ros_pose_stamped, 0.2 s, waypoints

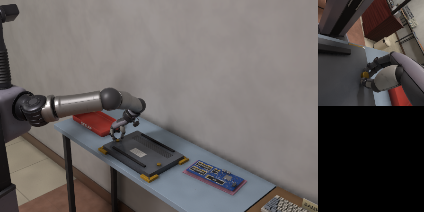R 441 -265 42, 0 0 -100, -48 88 0, 11, tips 13 27 104, 20 52 106, 5 50 105, -8 34 55. Base. Camera -872 -1252 991, 78 46 -43, 51 -86 3
pose: {position: {x: 0.4412, y: -0.2653, z: 0.0423}, orientation: {x: -0.248, y: 0.969, z: -0.001, w: 0.001}}
gripper: {position: 0.0110}
thumb: {thumb_x: 0.0131, thumb_y: 0.0273, thumb_z: 0.1044}
index: {index_x: 0.0203, index_y: 0.0515, index_z: 0.1060}
middle: {middle_x: 0.0049, middle_y: 0.0502, middle_z: 0.1049}
ring: {ring_x: -0.0081, ring_y: 0.0335, ring_z: 0.0551}
base: {forward: 0.0000, left: 0.0000, turn_left: 0.000}

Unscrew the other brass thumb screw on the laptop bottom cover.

pose: {position: {x: 0.4410, y: -0.2651, z: 0.0414}, orientation: {x: -0.535, y: 0.845, z: 0.000, w: 0.001}}
gripper: {position: 0.0000}
thumb: {thumb_x: 0.0141, thumb_y: 0.0423, thumb_z: 0.0994}
index: {index_x: 0.0191, index_y: 0.0421, index_z: 0.1030}
middle: {middle_x: 0.0049, middle_y: 0.0450, middle_z: 0.1025}
ring: {ring_x: -0.0081, ring_y: 0.0335, ring_z: 0.0521}
base: {forward: -0.0001, left: -0.0001, turn_left: 0.000}
